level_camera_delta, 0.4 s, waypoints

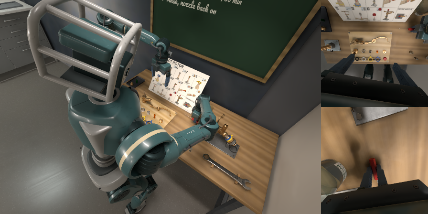R 307 832 657, 0 100 0, -62 0 -78, 15. L 33 549 734, -1 100 0, 65 0 -76, 110. Base. Camera 850, 5 73 68, 100 -7 0

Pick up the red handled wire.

R502433498505527502486 L500499499 B500500500
